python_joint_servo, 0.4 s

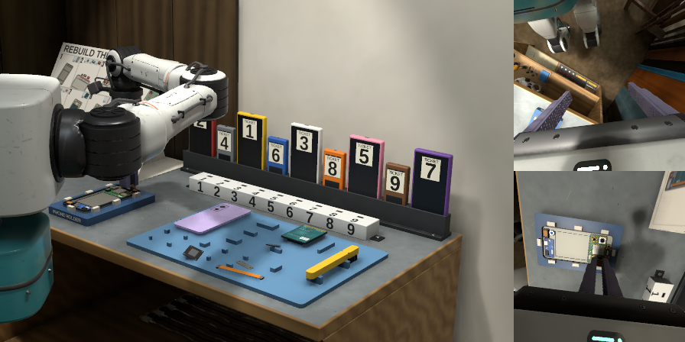R joints 92 28 -90 67 -88 92 -11, 578 -200 53, -1 0 -100, 76 -64 -1, 12. L joints 116 45 -88 121 -64 97 -101, 337 159 180, 0 0 -100, 0 100 0, 128. Torso joints 265. Camera -1168 -424 639, 95 -3 -31, -3 -100 1
right.servo_j([1.611, 0.495, -1.565, 1.165, -1.542, 1.612, -0.200])
right.gripper.move(0.012)
left.servo_j([2.023, 0.783, -1.537, 2.116, -1.111, 1.699, -1.771])
left.gripper.move(0.128)
torso.move(0.265)

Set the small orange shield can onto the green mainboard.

right.servo_j([1.609, 0.499, -1.568, 1.177, -1.552, 1.601, -0.200])
right.gripper.move(0.010)
